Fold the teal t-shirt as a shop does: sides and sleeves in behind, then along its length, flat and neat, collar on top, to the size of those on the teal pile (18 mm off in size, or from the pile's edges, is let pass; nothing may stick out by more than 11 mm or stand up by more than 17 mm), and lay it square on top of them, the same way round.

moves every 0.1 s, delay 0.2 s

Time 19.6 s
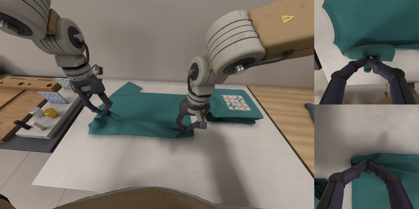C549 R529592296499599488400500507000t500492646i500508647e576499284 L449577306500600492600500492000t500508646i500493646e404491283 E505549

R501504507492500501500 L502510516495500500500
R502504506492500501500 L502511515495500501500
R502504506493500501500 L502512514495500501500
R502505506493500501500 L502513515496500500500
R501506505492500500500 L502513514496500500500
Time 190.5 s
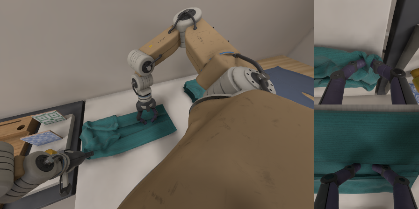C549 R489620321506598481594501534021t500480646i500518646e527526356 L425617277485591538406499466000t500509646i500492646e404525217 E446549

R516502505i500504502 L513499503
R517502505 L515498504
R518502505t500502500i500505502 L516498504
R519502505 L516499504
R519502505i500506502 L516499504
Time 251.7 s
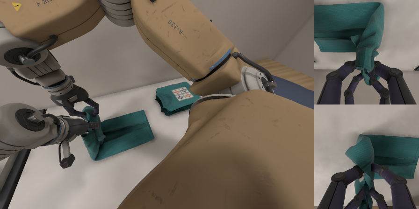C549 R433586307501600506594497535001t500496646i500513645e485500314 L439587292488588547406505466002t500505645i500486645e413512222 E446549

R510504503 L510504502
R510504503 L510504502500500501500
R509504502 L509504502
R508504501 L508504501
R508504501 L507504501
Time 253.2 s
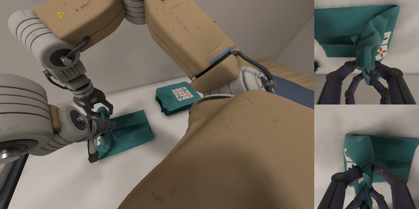C549 R443592311501600506594497535001t500496646i500513645e491501324 L449593295486588546406503466002t500505646i500486645e422516230 E446549

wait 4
R500499498 L499499498
R498499498 L498499498 B499498500
R496498497 L496498497 B497496500
R495498497 L495498496 B496495500
R493498496 L493498496 B495493500
R490499495 L490499495 B494491500
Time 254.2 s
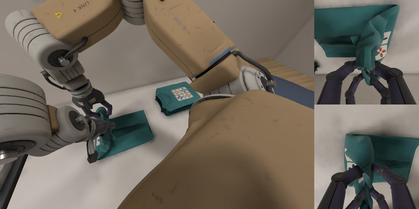C549 R442592310501600506594497535001t500496646i500513645e490501323 L448593295486588546406503466002t500505646i500486645e421516229 E446549

R489499495 L489499495 B493490500
R488499495 L487499494 B492489500
R488499494 L487499493 B492488500
R486499493 L487499493 B491487500
R486499494 L486499494 B491487500
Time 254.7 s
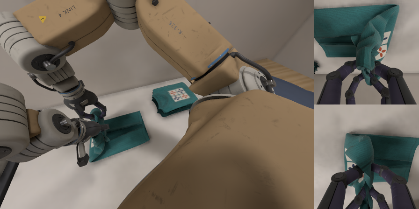C549 R436592308501600506594497535001t500496646i500513645e486502318 L442593293486588546406503465002t500505646i500486645e416517226 E446549

R487498494 L486498494 B492487500
R488498495 L487498494 B492488500
R488499495 L488499495 B492489500
R490499494 L490499494 B493490500
R492499496 L492498495 B494491500
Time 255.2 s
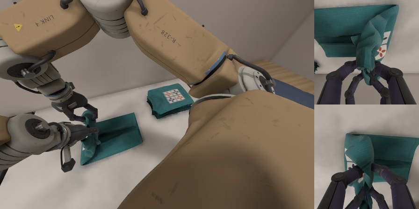C549 R429592305501600506594497535001t500496646i500513645e481505311 L434593290486588546406503466002t500505646i500486645e410517221 E446549

R493499497 L492499496 B495493500
R495498497 L495499497 B496495500
R497498497 L497499498 B498496500
hold
hold
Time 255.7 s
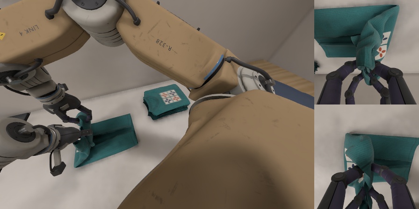C549 R424592304501600506594497535001t500496646i500513645e477507305 L430593288486588546406503466002t500505646i500486645e407518218 E446549

hold
L501498498
hold
hold
hold
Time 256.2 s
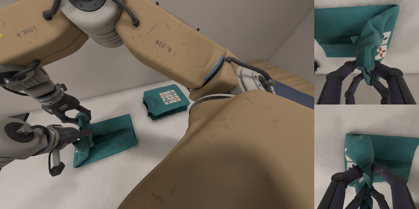C549 R423592303501600506594497535001t500496646i500513645e477507305 L429593288486588546406503466002t500505646i500486645e407518218 E446549

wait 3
Le497511501
Le495518501
R503499500 L502499500
R505499501 L504499501
R507499501500500501500 L507499501500500501500
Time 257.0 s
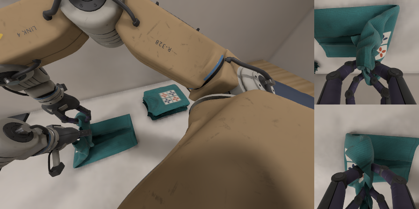C549 R423592303501600506594497535001t500496646i500513645e477507305 L429593288486588546406503466002t500505646i500486645e405521218 E446549

R508499501 L508499501
R509499502 L508500502
R509500502 L509500502500500501500
R509501503499500501500 L509501502
R510502503 L510502502500500501500
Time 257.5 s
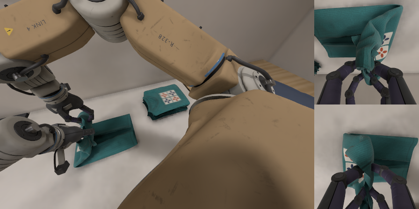C549 R426592304500600506594498535001t500496646i500513645e479505309 L432593289485588546406502466002t500505646i500486645e408522220 E446549

R511503503 L510503502499500501500
R511504502500500501500 L510503502
R510504502 L509504502500500501500
R510505503 L510505502
R509506503499500501500 L509506502500500501500
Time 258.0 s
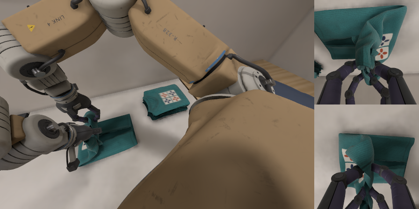C549 R431594306498600505594500535001t500496646i500513645e483505316 L437595291484588545406500466002t500505646i500486645e412522224 E446549

R509506502 L509507502
R508506502 L508506502500500501500
R507507501500500501500 L507506501
R506508501 L506507500500500501500
R506507501 L506508500
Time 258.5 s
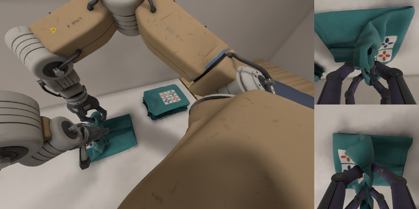C549 R435598308497600504594501535001t500496646i500513645e486506321 L441599293482588545406499466002t500505646i500486645e416524228 E446549

R506507501500501501500 L505508500499500501500
R505507500 L505507500
R504506500 L504506500500500501500
R504506500500500501500 L503505500
R503505500 L503505499e501509503
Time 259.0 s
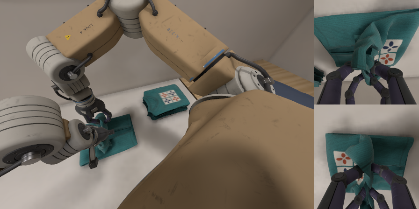C549 R438603309495600504594503534001t500496646i500513645e487508325 L444603293481588544406497466002t500505646i500486645e419527231 E446549

R503504500 L503505499500500501500e501512503
R502503500 L502503499
hold
hold
hold
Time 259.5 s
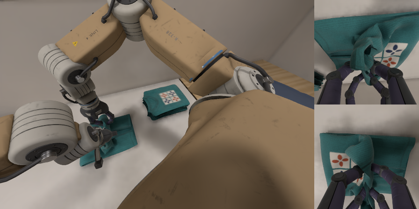C549 R439607309495600504594504534001t500496646i500513645e487511327 L445607294480588544406496466002t500505646i500486645e420532232 E446549

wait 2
R499498498 L499498498 B499499500
R497498497 L496498497 B498497500
R495498496 L495499496 B497495500
R493499496 L493499496 B496493500
R491499496 L491499496 B494492500
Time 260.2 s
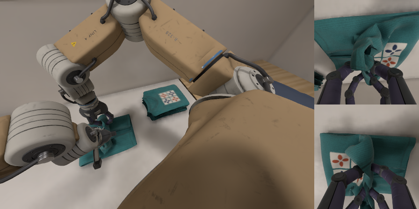C549 R438607309495600504594504534001t500496646i500513645e486511326 L444607294480588544406496466002t500505646i500486645e419531232 E446549

R490499496 L490498495 B493490500
R489498495 L489498494 B493489500
R488498495 L487499494 B492488500
R486499494 L486499493 B491487500
R487499493 L487498494 B492488500
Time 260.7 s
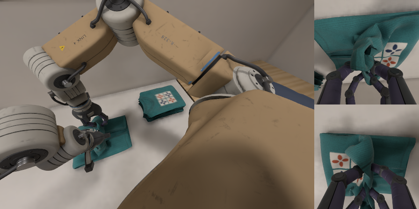C549 R432607307495600504594504534001t500496646i500513645e482512322 L438607291480588544406496466002t500505646i500486645e414531229 E446549

R487498494 L486499494 B492488500
R487498494 L486499493 B492487500
R488499494500500501500 L488499494 B492488500
R489499495 L489498495 B492489500
R490498496 L491498495 B493490500
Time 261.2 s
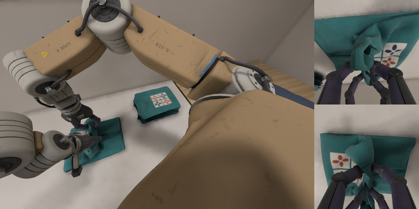C549 R425607304495600504594504534001t500496646i500513645e478514315 L431607289480588544406496466002t500505646i500486645e408532223 E446549

R492499496 L492499496 B495492501
R494499497 L493499496 B496494501
R495499497 L494499497 B497495500
R498498497 L498498498 B498497500
hold
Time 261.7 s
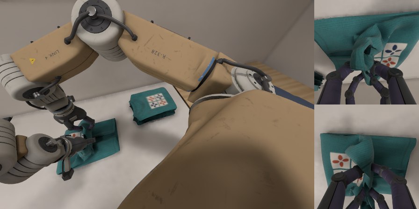C549 R420607302495600503594504534001t500496646i500513645e475516310 L426607287480588544406496466002t500505646i500486645e405532220 E446549

hold
hold
hold
L501499499
hold
hold
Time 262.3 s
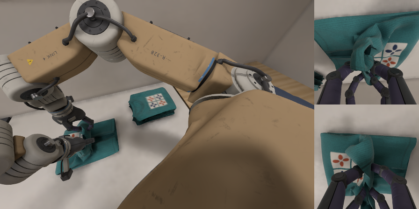C549 R419607302494600504594504534001t500496646i500513645e475516309 L425607287480588544406496466002t500505646i500486645e405532219 E446549

R503498500500500501500 L502499500500500501500
R504498500499500502500 L504498500499500502500e505495506
R505499501499500502500 L505498501499500502500e507491506
R506500501499500503500 L506499501499500503500e509490507
R507500501499500503500 L507500501499500503500e511492510
R507499502499500503500 L507499501499500503500e510492508
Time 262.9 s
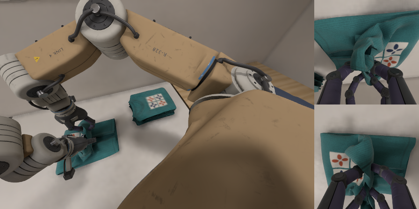C549 R421607302492600503594507534001t500496646i500513645e476515312 L426607287478588543406493466002t500505646i500486645e407530221 E446549

R507500502499500503500 L507499501499500503500
R507501501498500503500 L506501500499500504500
R507500501498500503500 L506501501499500504500
R507501502499500503500 L506501501498500503500
R506502501499500503500 L506501500498500503500
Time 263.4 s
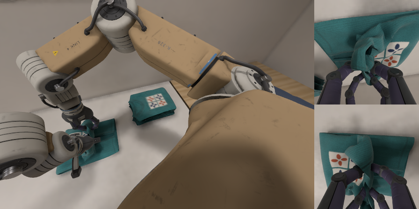C549 R423608303486599500593513534001t500496646i500513645e480515320 L429608288472587541407487466002t500505646i500487645e413527226 E446549

R506502500499500503500 L506502500499500503500
R505502501499500503500 L505502500499500503500
R504502501499500503500 L504502500499500503500
R504501500499500503500 L503502500499500503500
R503501500499500502500 L503501500e503508503
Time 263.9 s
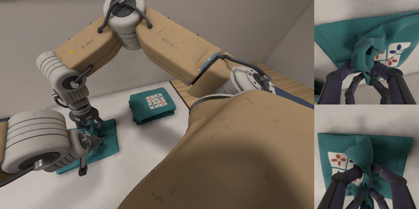C549 R426610304480598498592519534001t500496646i500513645e484516326 L432610289468586539408481466002t500505646i500487645e418527230 E446549

L502500499500500501500
hold
hold
hold
hold
hold
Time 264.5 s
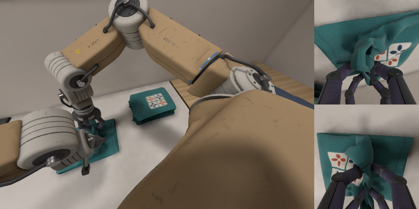C549 R427610304478598497592522534001t500496646i500513645e486516328 L432610289466586538408478466002t500505646i500487645e420529232 E446549

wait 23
R500499498 L500499498 B499499500
R498499498 L498499497 B498498500
R496498497 L496498497 B497496500
R494498496 L494498496 B496494500
R492499496 L492499496 B495493500
R490499496 L490499495 B494491500
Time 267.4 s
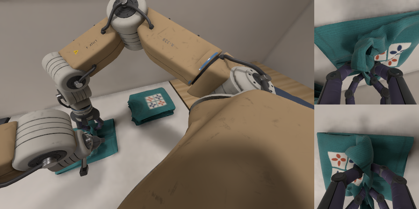C549 R425610304478598497592522534001t500496646i500513645e485516327 L431610288466586538408478466002t500505646i500487645e419529231 E446549

R489498495 L489498494 B493490500
R488498495 L488498494 B492489500
R487498494 L487499494 B491488500
R487498494 L486499494 B491488500
R487499494 L486499493 B491487501
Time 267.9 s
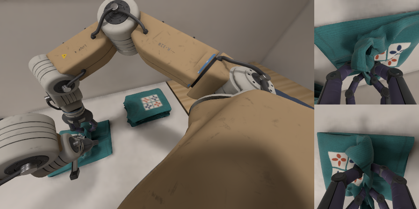C549 R419610302478598497592521534001t500496646i500513645e480518322 L425610286466586538408478466002t500505646i500487645e414529228 E446549

R486499494 L486499493 B491487501
R487499494 L487498494 B491488500
R488498494 L487498494 B492489500
R489498495 L488498494 B492489500
R489499496 L490499495 B493490500
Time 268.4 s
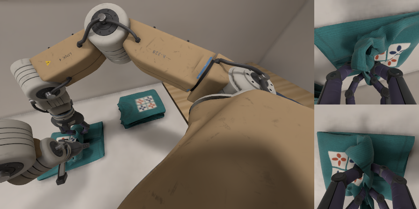C549 R411610299478598497592521534001t500496646i500513645e476520315 L417610283466586538408478466002t500505646i500487645e408529222 E446549

R492498496 L492499496 B494492500
R493499496 L492499496 B495493500
R496499497 L495498497 B497495500
R498499498 L498498498 B498497500
R499498499 L499499499
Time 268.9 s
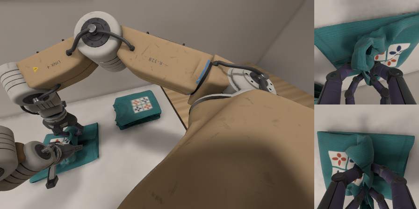C549 R406610297478598497592522534001t500496646i500513645e473522309 L411610281466586538408478466002t500505646i500487645e404529218 E446549

hold
hold
hold
hold
hold
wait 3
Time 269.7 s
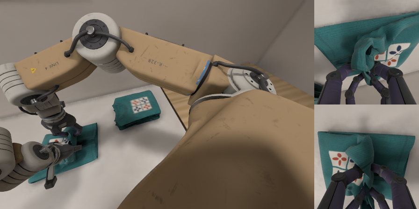C549 R405610296478598497592522534001t500496646i500513645e473523308 L411610281466586538408478466002t500505646i500487645e404529218 E446549

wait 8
R502499500500500501500 L502499500500500501500
R503499501499500503500 L503499500499500503500e507496507
R504499501498500504500 L504498501498500504500e511491510
R505498501498500505500 L505498501498500505500e513492512
R505499502498500505500 L505499501498500505500e513495512
R505499501498500505500 L505499501498500505500e514495512
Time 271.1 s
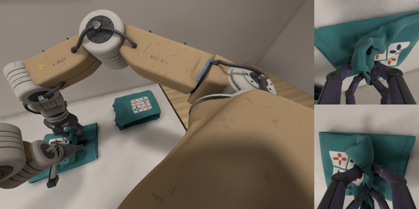C549 R406610297474596495591526533001t500496646i500513645e474522312 L412610282462585537409474467002t500505646i500487645e407527220 E446549

R505499501498500506500 L504499501498500506500e515498513
R505499502498500506500 L504499501498500506500e515501513
R505499502498500506500 L505499501498500506500
R505499501498500506500 L505499500498500506500
R505499501498500505500 L504499500498500505500
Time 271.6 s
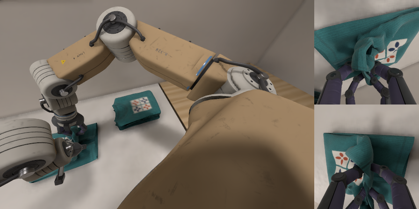C549 R408611298464593492587536532001t500496646i500513645e479522321 L413611283454582534412464468002t500505646i500487645e414525227 E446549

R504499501498500505500 L504499500498500505500e509506507
R504499501498500504500 Le505508505
R503499500499500503500
hold
R501498499
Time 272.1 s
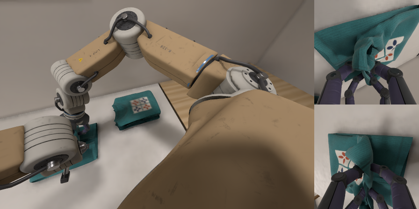C549 R409610299456589489584545531001t500496646i500513645e484523329 L415610283448579532415456469002t500505646i500487645e420527231 E446549

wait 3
Rt500525484i500466481 Lt500476484i500533481
Rt500512491i500478489 Lt500489492i500521490
Rt500485499i500505500 Lt500515500i500495500
Rt500472500i500525502 Lt500530501i500475502
Rt500466500i500531502 Lt500530501i500470502
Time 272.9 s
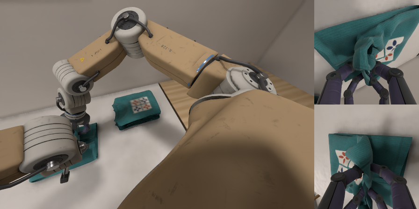C549 R409610299455589489583546531001t500494646i500512644e485523330 L415610283448579532415456469003t500506645i500488644e420527231 E446549

Rt500474500 Lt500525500i500475502
Rt500489500i500511500 Lt500511499i500489500
Lt500504500i500497500
hold
hold
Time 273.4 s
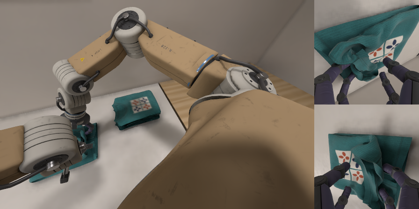C549 R409610299455589489583546531065t500459646i500541646e485523330 L415610283448579532415456469065t500541646i500459647e420527231 E446549

Ri500499500
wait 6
R500497499 L500497499
R500496499500500499500 L500496499501500499500e499493498
R500495499501500498500 L500495499501500498500e499488497
R501495498501500497500 L501495498501500497500e497490496
R500494498501500497500 L500494498501500497500e494492494
R499494498501500497500 L499494498501500497500e493492493
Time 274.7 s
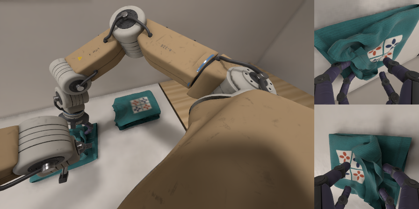C549 R409609299457590490584544531064t500459646i500540646e484522329 L414609283449580533415458469065t500541646i500459647e420524231 E446549

R499494499502500497500 L499494499502500496500e494490493
R500493498502500497500 L500494499502500496500e494491493
R500493498501500496500 L499493498501500497500e493494493
R499493499501500496500 L499494498501500497500e491496492
R499494499502500497500 L499494498501500496500
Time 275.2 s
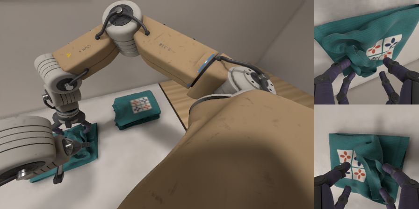C549 R409607299463592492587538532064t500459646i500540646e482520325 L414607283454582535412464468065t500541646i500459647e418519228 E446549

R499495498502500497500 L499494498501500496500
R499495498501500497500 L499494499501500497500
R500495499501500497500 L499495499501500498500
R500495499501500498500 L500495499501500498500
R500495499501500498500 L500496499501500498500
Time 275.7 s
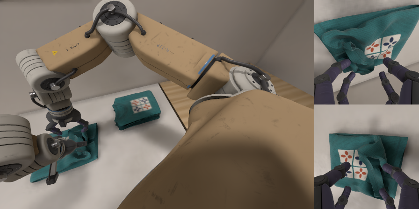C549 R408605298468595494589532533064t500459646i500540646e480518320 L413605283459584536410470467065t500541646i500459647e414517224 E446549

hold
hold
hold
hold
R500497503 L500496500501500499500t500506500i500494500
R499494506 L499494501501500497500t500518500i500483500
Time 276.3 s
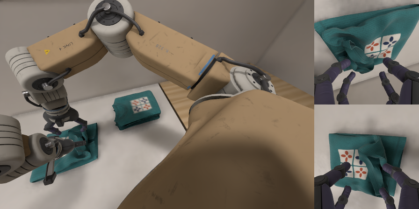C549 R408603298471595495590529533064t500459646i500540646e478517318 L413604283461584537410473467065t500541646i500459647e412516223 E446549

R499493509501501501500 L498493503501500496500i500483500
R499493511 L498493504502500496500
R500493512501500501500 L498493505502500496500
R500492514502500500500 L498493505502500495500
R501492515502501500500 L497494506502500494500
